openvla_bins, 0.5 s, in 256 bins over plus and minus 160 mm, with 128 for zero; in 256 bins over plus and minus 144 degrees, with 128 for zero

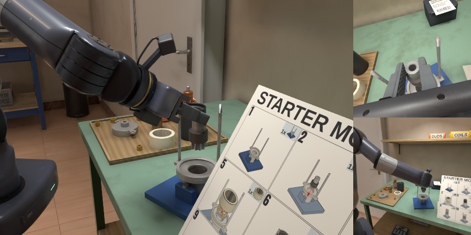R 36 -4 613, 72 32 61, 53 30 -79, 24. Camera 394, -1 -94 -35

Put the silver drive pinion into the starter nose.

128 163 141 128 128 128 0
